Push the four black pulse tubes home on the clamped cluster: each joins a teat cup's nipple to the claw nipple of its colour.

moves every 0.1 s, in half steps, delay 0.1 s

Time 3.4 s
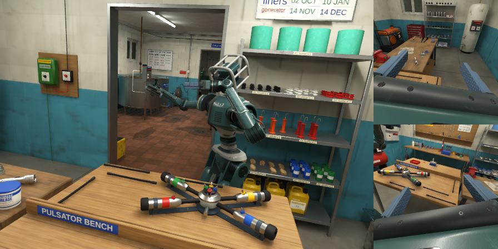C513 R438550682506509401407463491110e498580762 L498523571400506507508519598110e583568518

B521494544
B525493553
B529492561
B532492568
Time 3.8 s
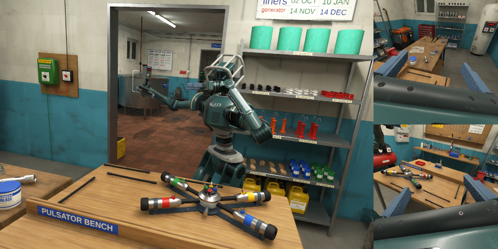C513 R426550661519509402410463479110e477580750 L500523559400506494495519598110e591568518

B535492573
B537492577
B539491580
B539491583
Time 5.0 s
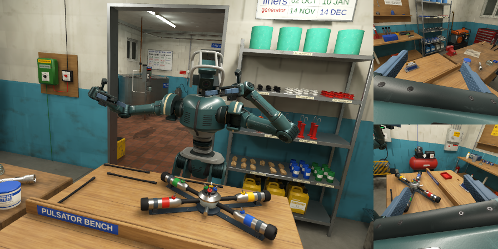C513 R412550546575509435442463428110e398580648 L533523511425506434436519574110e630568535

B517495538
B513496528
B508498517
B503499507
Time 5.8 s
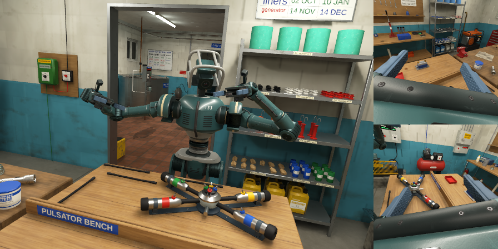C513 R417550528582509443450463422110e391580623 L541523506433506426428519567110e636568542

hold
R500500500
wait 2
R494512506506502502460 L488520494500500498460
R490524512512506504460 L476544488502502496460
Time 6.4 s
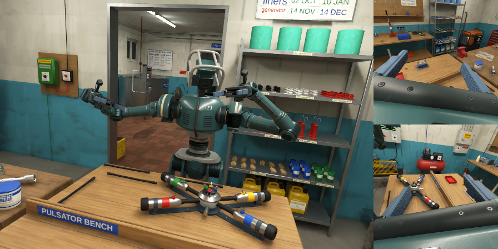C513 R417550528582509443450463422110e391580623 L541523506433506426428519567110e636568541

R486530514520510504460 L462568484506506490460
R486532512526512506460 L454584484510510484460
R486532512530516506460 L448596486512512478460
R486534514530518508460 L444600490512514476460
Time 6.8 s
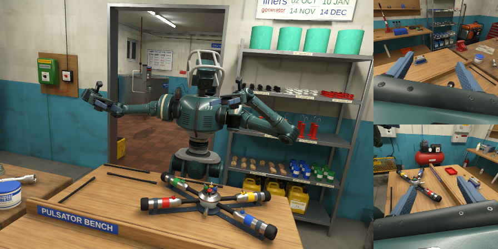C513 R414556530578519440446472421080e391575630 L534535503431513429432521570083e633573539

R484536516530520506461 L444602500512516476460
R484536516530522506500 L444604506514516476463e470522480
R484536516528524506500 L446602516514518478500
R484534516526526506500 L446600526514520478500
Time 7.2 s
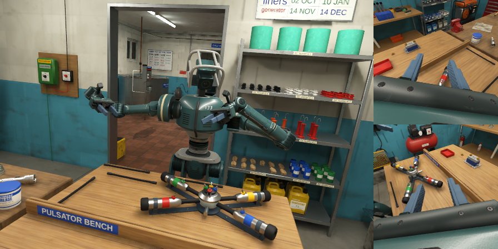C513 R411563533568536436436486425044e392578633 L522557502428532439444525579047e627578535

R484534514526526506500 L448596538512520480500
R484534514524528506500 L450594546512520480500
R484536516522528504500 L454592556512522480500
R484536516520530504500 L458590562514522482500
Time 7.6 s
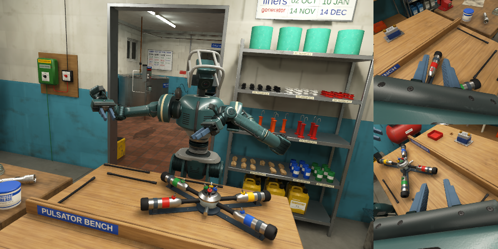C513 R408571537553552432423496437032e393583636 L511578509426548453460525588028e619585531

R484536516520532504500 L460586570514524484500
R484536516518532504500 L464584574514524484500e468526492
R484534514514532504500 L468580578514524486500
R484534514514534504500 L472578582514526488500
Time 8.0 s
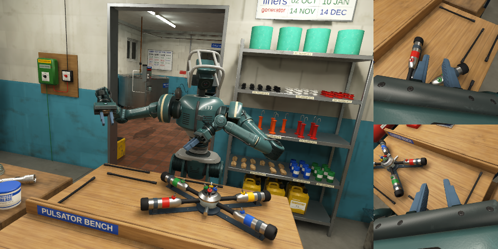C513 R405578540535562430410501456032e395588639 L502596523426561471479520596028e612591529

R484532514512532504500 L480576586514526490500
R486530514508530504500 L486576588514526490500
R488526512506524504500 L494574590514526490500
R490522510504520502500 L500574590512526492500
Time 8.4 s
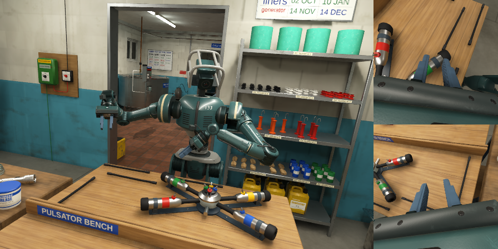C513 R401585543517569429403501478032e398592642 L497613541428569491498511599028e607599530

R490520508502514502500 L506574584512524494500
R492520508502510500500 L506570572512520496500e506530522
R496512506 L504564554508514498500
L500554536
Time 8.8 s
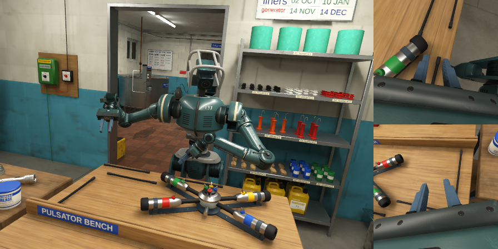C513 R399590545508571430401500489032e400596644 L498629558432572510516502599028e606607534

R500500500 L496540520502502500500
L494528508
L496516502
hold
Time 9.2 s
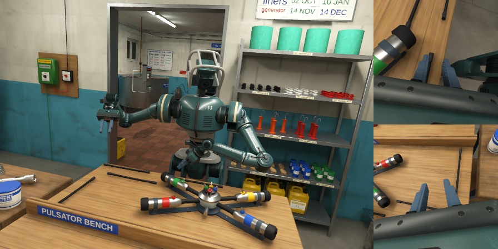C513 R399590545508571430401500489032e400596644 L497638563432572513519500598028e606611538

hold
hold
hold
L492516498
L482534496500502500500
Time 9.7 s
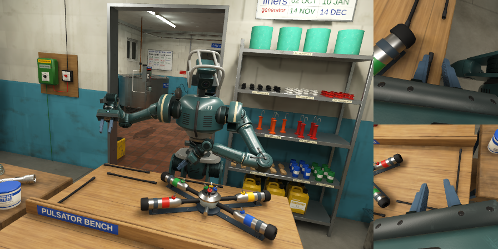C513 R399590545508571430401500489032e400596644 L497639563432572513519500598028e606612538

L478550496500504500500
L478554496
L478552498500502500500
L480546498500502500500
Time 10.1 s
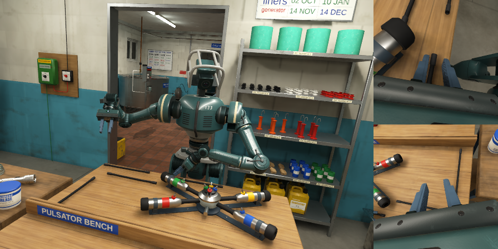C513 R399590545508571430401500489032e400596644 L492649563432572515521500598028e603615540

L486536500
L492526502
L496512500
L498510500
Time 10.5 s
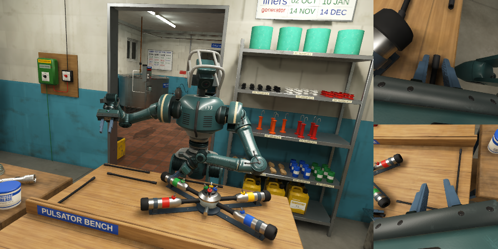C513 R399590545508571430401500489032e400596644 L490655562432572515522500598028e601618542

L498510500500500498500
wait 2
L500504502
L500498502502500498472
L502498504
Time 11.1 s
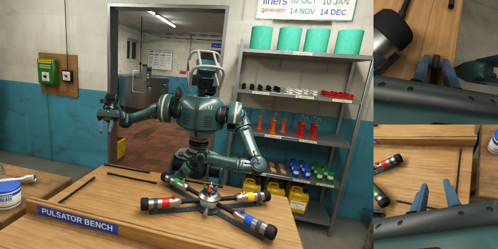C513 R399590545508571430401500489032e400596644 L490655562432572514521501598027e601618542

hold
hold
L500498498
hold
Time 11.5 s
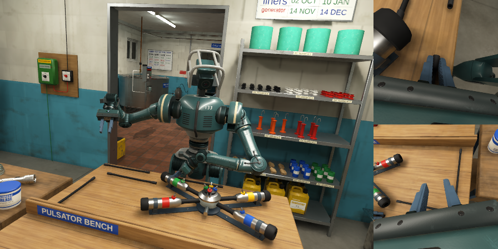C513 R399590545508571430401500489032e400596644 L490655563433572515522500598013e601618542

hold
L500500500
hold
L502496500e500494492
L510480496
L520460490
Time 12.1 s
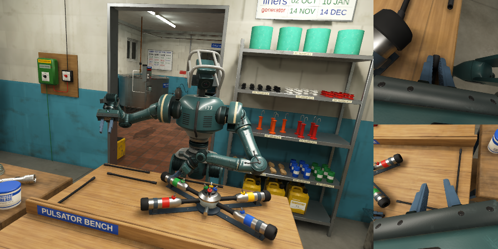C513 R399590545508571430401500489032e400596644 L490654563433572515521500598013e601618541

R500500500 L530440480496502496500
L536428470494502490500
L540422458490502482500
L542420450486504478500
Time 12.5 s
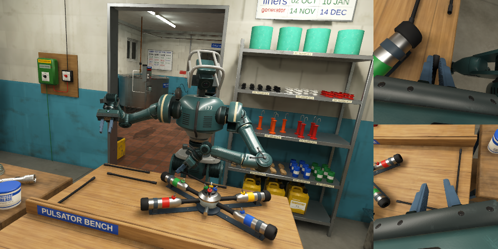C513 R399590545508571430401500489032e400596644 L497641558436576513522502598013e605610537

L542420446484504474500
L542422442484504474500
L542422438484504474500
L544426434486504472500e496414468
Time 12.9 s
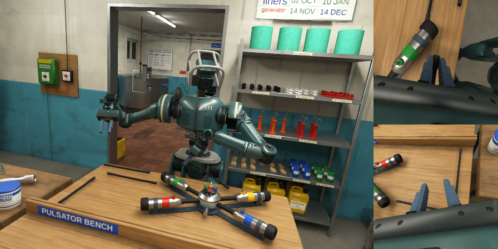C513 R399590545508571430401500489032e400596644 L506624546451587505526508596013e604595527

L546428430486506472500
L546430428486506472500
L548430428484504472500
L550432428484504472500
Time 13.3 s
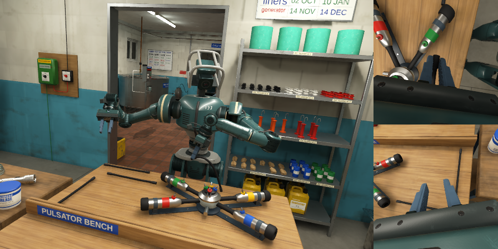C513 R399590545508571430401500489032e400596644 L516609532469595498531512594013e604579522

L552438426486504472500
Re500498500 L556444424486506472500e508436500
L562452422486506472500e518422508
L566464422486504470500e522426512
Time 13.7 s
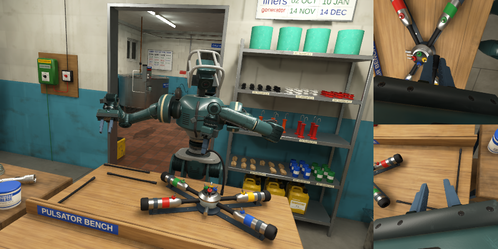C513 R399590545508571430401500489032e400596644 L527596516489599488537515592013e605565521

L568488426488504472500e524440516
L562516432488504474500e518468512
L556548442488504474500e514500506
L546574452488504474500e502522498
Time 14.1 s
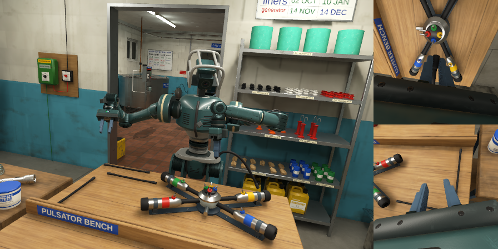C513 R399590545508571430401500489032e400596644 L541595501508598480543515589013e610553524

L532584466490504476500e494526494
L518582480490504480500e488528492
Re500496504 L506572490494504486500
L498560496
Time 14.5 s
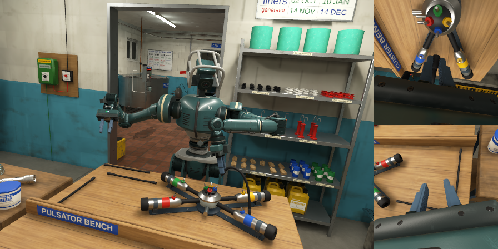C513 R399590545508571430401500489032e400596644 L548612495524593473548513587013e609558523

L492542500498500498500
L492530502
L494514502
hold
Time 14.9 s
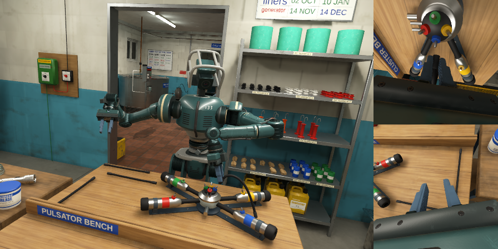C513 R399590545508571430401500489032e400595644 L546621495525593472548513587013e606562522

hold
hold
hold
L492506494
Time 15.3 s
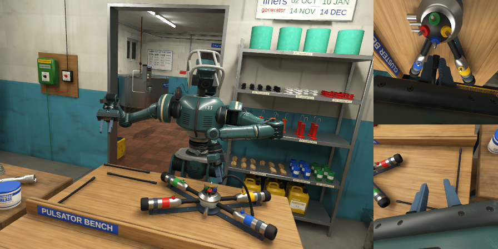C513 R399590545508571430401500489032e400595644 L546621495525593472548513587013e606563522

L486512490
L488512492
L494508498
L498508502
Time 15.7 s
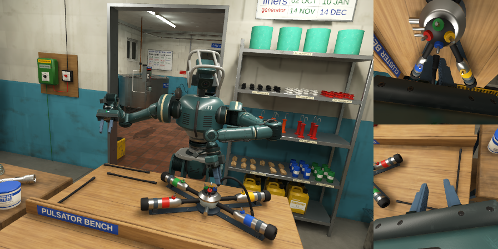C513 R399590545508571430401500489032e400595644 L544623493525593472548513587013e604563521

L496510502
L494512502
L494512500500500502500
L492514502502500502500
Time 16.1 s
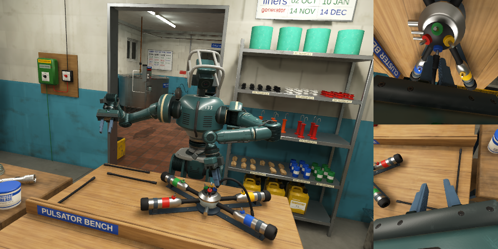C513 R399590545508571430401500489032e400595644 L543625494525593472548513587013e603564520

L490518502
L492516500502500502500
L494512500
hold
hold
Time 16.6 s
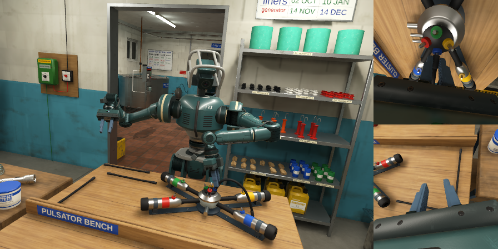C513 R399590545508571430401500489032e400595644 L543626494525593473547513587013e602565520

L490520502502502504500
L484530504502502506500
L480536504504502506500
L480536504506502508500
L480538504506504508500
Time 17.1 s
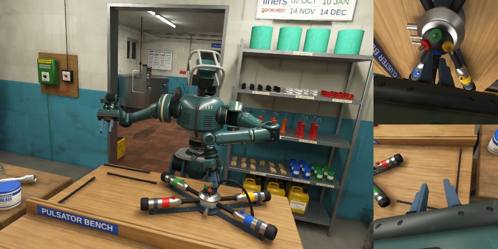C513 R400590546508571430401500489032e400595644 L542627494525593472547513587013e601566520

L498502496500500500500
hold
hold
hold
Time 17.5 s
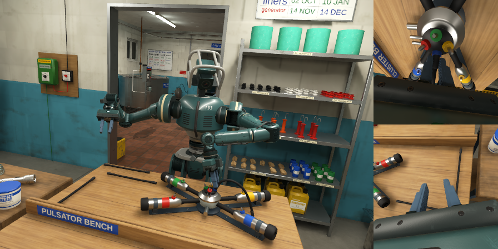C513 R399590545508571430401500489032e400596644 L542627494526592473547513588013e601566520

hold
L496502496500502502511
hold
L498502496500500500500
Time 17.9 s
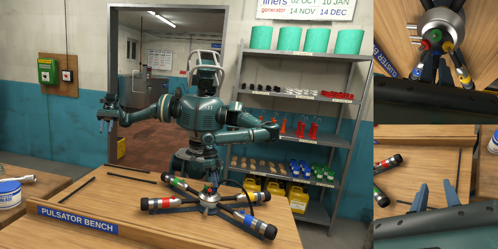C513 R399590545508571430401500489032e400595644 L542627494526593472547513587016e601566520

hold
R506506504500498500496 L502494500
R516518512502494502500 L512476500
R528530520506488504500 L526456500498498502508
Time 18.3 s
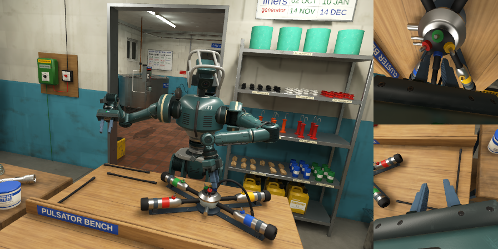C513 R400590545508571430401500489028e400596644 L542627494526593473547513587024e601566520

R536536526510480506500 L542442498496496506500
R540538528512472506500 L554442496494490510500
R542542530512466506500 L554454496492482516500
R544544530510464506500 L550468496488476522500
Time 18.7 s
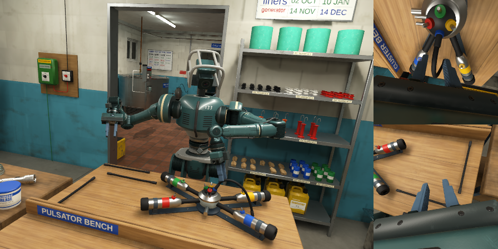C513 R406597550515575436403498475028e403599647 L550616493523593471543517589032e611561523

R544544530510464504500 L548476494488474524500
R544544532510464502500 L550478494488474524500
R542544532508464502500 L552480494488474524500
R542544530506464502500 L552482494490474524500
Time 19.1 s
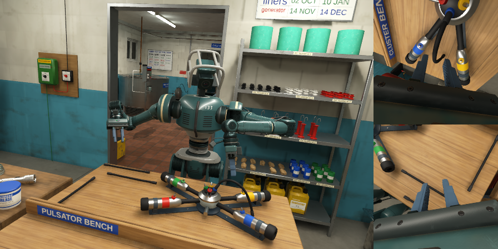C513 R416607557528580447413497451028e406602650 L560610492513593466523531592032e625561532

R544544530506462500500 L552484494490474526500
R544544530504462498500 L552486494492476526500
R544544532502464498500 L552486494492476526500
R542544532502464498500 L552484494494476526500
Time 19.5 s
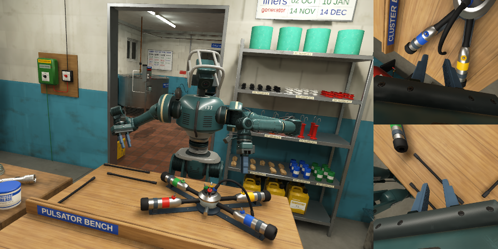C513 R425616564540582459429499429028e409605653 L571607491502592460499540592032e638562544

R542544530500462496500 L552486494494474526500
R542544530500462494500 L552486492494474528500
R542546530498464492500 L552488492494476528500
R540546528498466492500 L554488494496476528500
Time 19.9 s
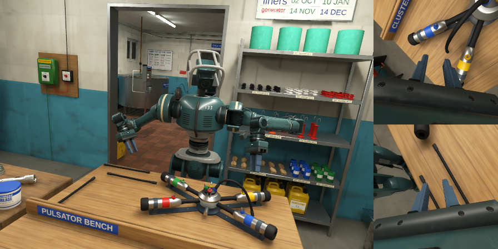C513 R434625570552580471451501413028e413608656 L582603490492589455474541587032e647564558

R538544522496468492500 L554488494496476528500
R534544516496472494500 L554486494498476530500
R528546510496480494500 L552488494498478530500
R524546506498488496500 L552488492498478530500
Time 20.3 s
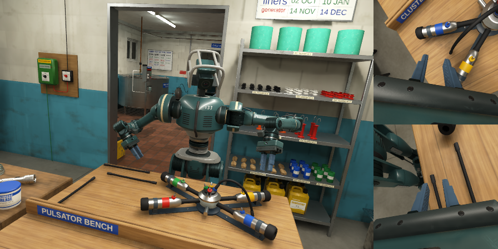C513 R442635575562576483473500404028e416609658 L594601489482585451451536580032e653564572

R518536504 L552488494500478528500
R510524500 L554488494500478530500
R504512500 L554488494500480530500
L552488494502480530500e504508536
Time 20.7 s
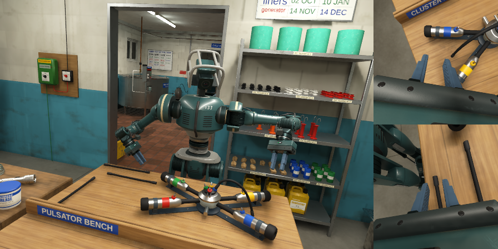C513 R446642576564575485478500402028e418611658 L605598488472579446433523570032e655564583

Re496494502 L548490494502482528500e502510528
L544490494502484526500
L540490494502486522500
L538494496504490516500
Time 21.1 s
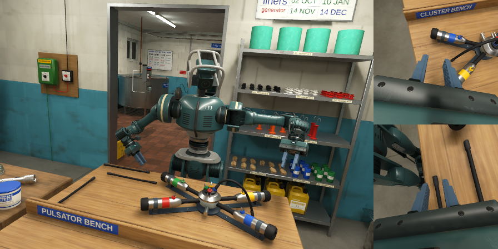C513 R446643576564575485478500402028e417611659 L616596487463573443421507561032e656566590

L532492496502494510500
L524494498
L514496498
hold
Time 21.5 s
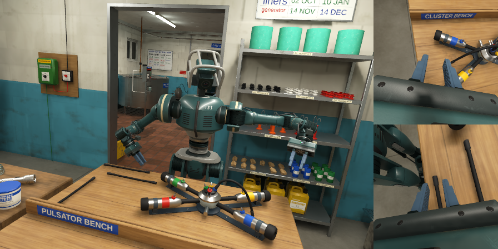C513 R446643576564575485478500403028e417611659 L623594486460571442417499556032e656566592

hold
hold
R510518500
R520538500
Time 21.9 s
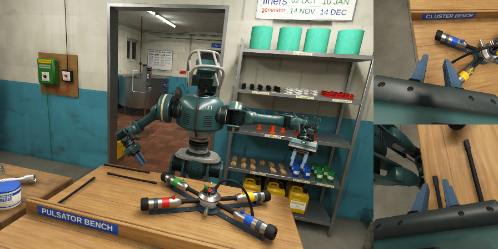C513 R446643576564575485478500403028e417611659 L623594486460571442417500556032e656566592

R524548500
R522546498
R516540498
R510528498
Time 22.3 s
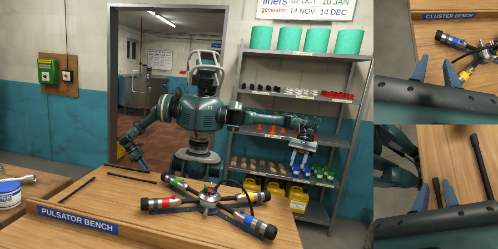C513 R451653576564575485478500402028e420613659 L623594486460571442417500556032e656566592

R506516498
hold
R500500500
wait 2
R500504500
R500506500
R500508500
hold
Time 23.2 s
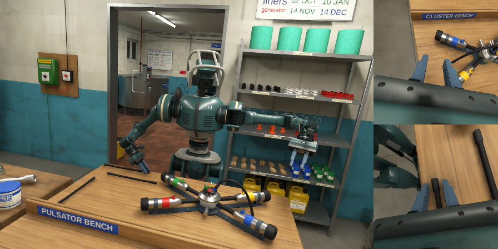C513 R452656576564575485478500403028e421614659 L623594486460571442417500556032e656566592

hold
R500504500 L498500500
R500500500500500500472
hold
L500500500
hold
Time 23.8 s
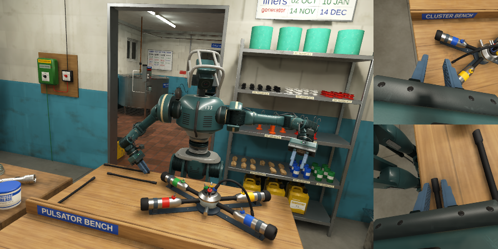C513 R452656576565575485478500403019e421614659 L623594486460571442417500556032e656566592

hold
hold
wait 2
R494480500
R488458496500498502500
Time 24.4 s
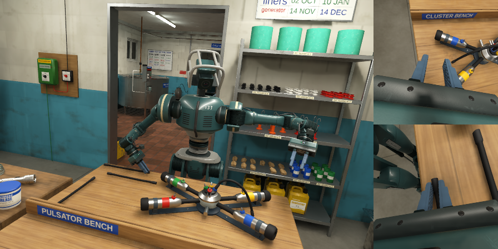C513 R452655576565575485478500403013e421614659 L623594486460571442417500556032e656566592

R490434482498496504500
R496418466494494506500
R508412452486488512500
R522416440480480518500e448488424
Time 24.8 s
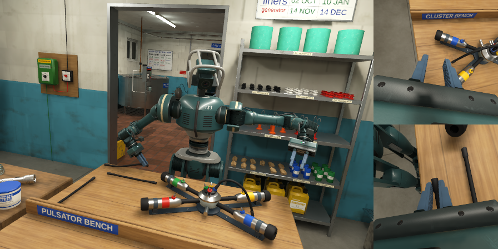C513 R450641571562577485481496402013e415611655 L623594486460571442417500556032e656566592

R532422434478478520500e446484404
R534426432478478520500e450480394
R536434434478478520500e462484388
R538442438480478518500e488504382
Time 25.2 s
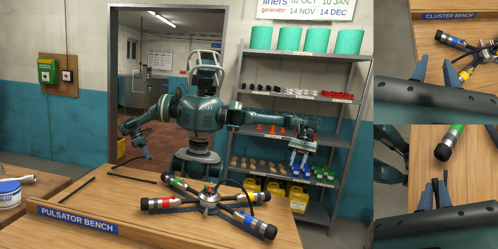C513 R457624557553583482499479402013e404608635 L623594486460571442417500556032e656566592

R542446438482478518500e507512370
R546444432482478520500e517506358
R550442428482478522500e517480356
R554440428482476522500e513450362
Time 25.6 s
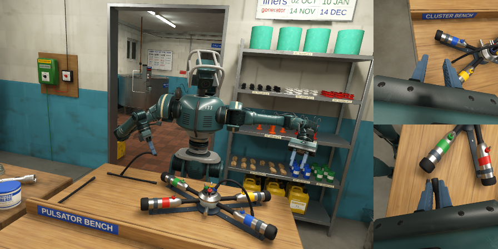C513 R466613544543588479519468407013e404608608 L623594486460571442417500556032e656566592

R560442428482474524500e513426370
R562446430484474524500e518416382
R564448430484472524500e528412392
R568452432484472522500e544414400
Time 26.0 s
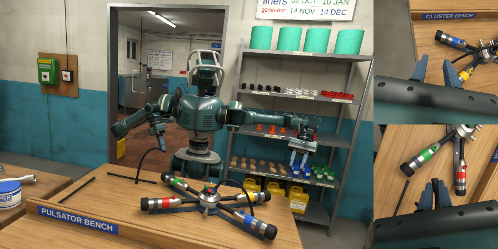C513 R478602529532592476542463417013e408595580 L623594486460571442417500556032e656566592

R572456432486472524500e554422408
R576460434486474524500e566422416
R578468434488474524500e574424426
R580474434490472524500e584434434
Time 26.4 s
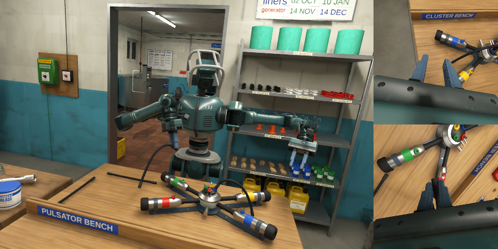C513 R494593515520594472563465431013e419577560 L623594486460571442417500556032e656566592

R582484432490472524500
R584494434490472524500
R582508434490472526500
R580524434492472526500
